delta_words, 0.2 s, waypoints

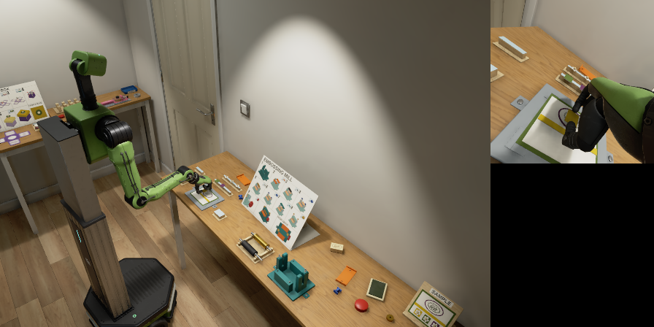R -252 1361 1731, 3 100 5, 78 -6 62, 11, tips 17 28 107, 17 64 109, 7 44 69, -10 40 61. Base. Camera 1390, -1 56 83, 100 2 0

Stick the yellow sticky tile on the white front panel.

R left 39 down 7 near 4 tipaway 2 tipleft 2 close 11t500502499i501496498m500500501r500500501 B500500500
